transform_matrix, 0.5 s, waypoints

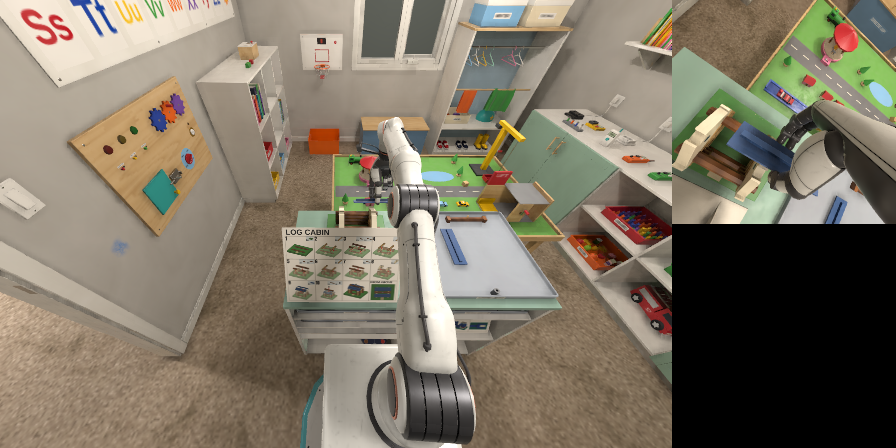R 768 -20 177, -58 1 -82, 82 -2 -58, 51, tips 21 30 177, 33 102 178, 9 103 178, -15 61 79, -31 60 72. Base. Head 0 48. Camera 22 158 842, 67 0 -74, 0 -100 0
matrix: 0.024 0.817 -0.576 0.768 1.000 -0.024 0.007 -0.020 -0.008 -0.576 -0.817 0.177; gripper: 0.051; thumb: 0.021 0.030 0.177; index: 0.033 0.102 0.178; middle: 0.009 0.103 0.178; ring: -0.015 0.061 0.079; little: -0.031 0.060 0.072
base: 0.000 0.000 0.000
head: 0.001 0.837

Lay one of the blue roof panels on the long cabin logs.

matrix: 0.024 0.817 -0.576 0.768 1.000 -0.023 0.009 -0.020 -0.006 -0.576 -0.817 0.177; gripper: 0.036; thumb: 0.022 0.045 0.174; index: 0.033 0.095 0.177; middle: 0.009 0.096 0.176; ring: -0.015 0.062 0.079
base: 0.001 0.080 0.000
head: -0.001 0.836
